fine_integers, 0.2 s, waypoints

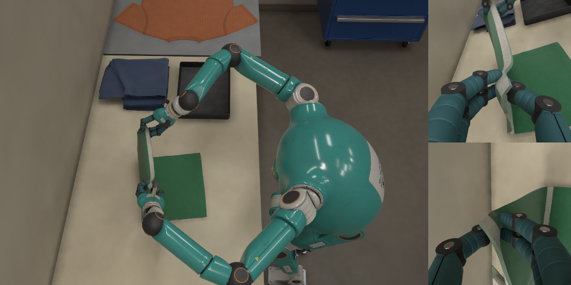R 676 -15 218, 72 17 -67, -65 -16 -74, 0, tips 0 -10 147, 12 6 148, -12 5 147. L 607 222 223, 31 -81 -49, -92 -13 -37, 0, tips 0 8 146, 12 -5 147, -12 -5 148. Base. Camera 264 1017 1651, 8 -58 -81, -99 -14 0
67579,-1515,21819,-18867,14864,-6621,0,0,-1014,14670,1152,579,14797,-1151,534,14660,60683,22167,22319,16546,-17763,13136,0,0,763,14630,1151,-476,14666,-1152,-534,14822,0,0,0

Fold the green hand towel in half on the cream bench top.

65958,-1951,21417,-18889,14881,-6611,0,0,701,13852,1152,-862,14132,-1151,-517,14185,58993,21817,21807,15936,-18675,13221,0,0,-822,13940,1152,562,14244,-1152,780,14196,-17,-3,-1
